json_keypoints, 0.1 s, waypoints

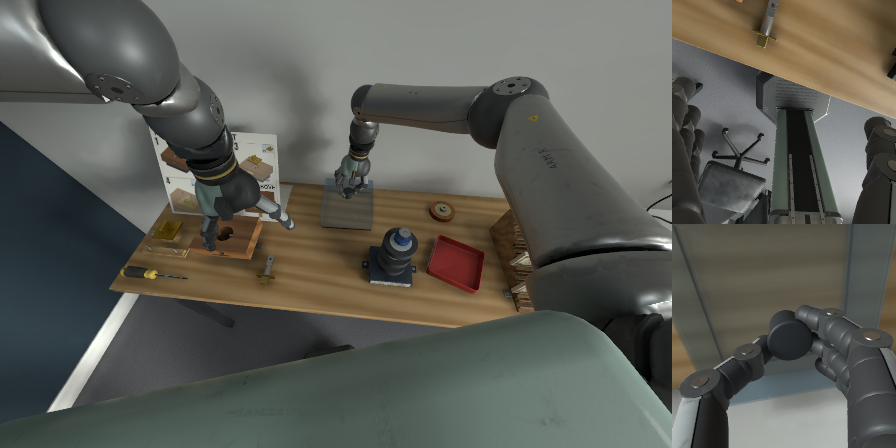R 659 -159 104, 2 11 -99, 29 95 11, 19, tips 0 -15 145, 23 18 149, 0 22 149, -23 33 147. L 397 108 312, 0 0 -100, 0 -100 0, 126, tips 0 76 145, 23 -74 147, 0 -74 147, -23 -74 147. Base. Camera 128 -13 677, 57 -10 -82, -18 -98 0
{"right": {"points": [656.6, -172.9, 223.4, 653.9, -178.0, 101.9, 665.0, -140.8, 106.4], "thumb": [0.0, -14.8, 145.4], "index": [23.0, 17.7, 149.3], "middle": [0.0, 22.0, 149.3], "ring": [-23.0, 33.0, 146.6]}, "left": {"points": [397.0, 107.8, 432.3, 396.8, 34.9, 312.2, 396.7, 181.0, 312.4], "thumb": [0.0, 75.8, 144.9], "index": [23.0, -74.1, 146.5], "middle": [0.0, -74.1, 146.5], "ring": [-23.0, -74.1, 146.5]}, "base": [0.0, 0.0, 0.000]}

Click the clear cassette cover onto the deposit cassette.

{"right": {"points": [655.1, -178.0, 256.0, 654.4, -176.2, 135.4, 661.5, -152.9, 138.2], "thumb": [0.0, -1.0, 139.1], "index": [23.0, 8.5, 146.6], "middle": [0.0, 11.4, 146.6], "ring": [-23.0, 32.5, 146.8]}, "left": {"points": [396.7, 108.1, 432.4, 396.6, 35.2, 312.4, 396.5, 181.3, 312.5]}, "base": [-0.2, -0.1, 0.000]}
